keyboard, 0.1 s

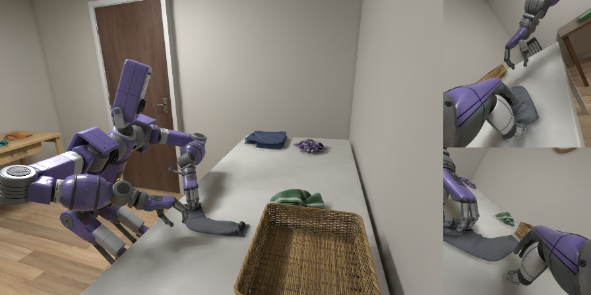R -188 540 859, 40 91 5, 90 -41 13, 36, tips 15 21 125, 21 72 125, 4 73 125, -13 73 121. L -165 590 1051, 7 95 -29, -22 30 93, 35, tips 15 -20 124, 21 -69 126, 4 -71 125, -12 -71 122. Base. Camera 1393, -1 30 95, 100 5 0

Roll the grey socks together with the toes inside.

L> a1 r1 s1 x8 thumb 0 -1 0 index 0 2 0 middle 0 1 0 ring 0 1 0
